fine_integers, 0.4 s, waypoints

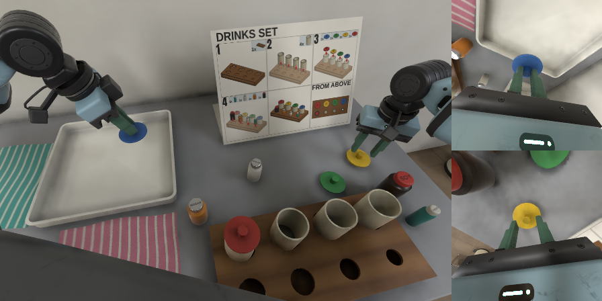R 616 -278 44, -1 0 -100, 17 99 -1, 37. L 476 299 150, 21 -24 -95, 77 64 1, 17. Base. Head 12 52. Camera 193 16 490, 60 13 -79, 21 -98 0
61569,-27776,4449,-2652,-31171,77,3748,47591,29905,15006,12077,25693,-1821,1650,0,0,0,2104,9062

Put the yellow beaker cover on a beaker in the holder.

61437,-27710,2373,-2565,-31223,51,3148,47595,29907,15009,12076,25694,-1822,1355,-9,-10,0,2116,9059
